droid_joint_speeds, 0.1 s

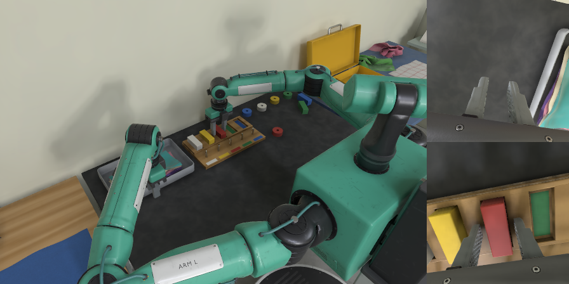R joints 94 14 -98 70 96 -84 57, 691 -29 893, 0 1 -100, -3 -100 -1, 44. L joints 97 76 -80 119 -80 103 -46, 460 400 1015, 1 0 -100, 100 0 1, 26. Torso joints 556. Base. Camera -149 629 1748, 60 -45 -65, -60 -80 0

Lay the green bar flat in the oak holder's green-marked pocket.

[0.05, 0.01, 0.04, 0.02, 0.03, -0.06, 0.00, 0.60, 0.00, 0.00, 0.00, 0.00, 0.00, 0.00, 0.00, 0.76, 0.001, 0.000, 0.000, 0.00]
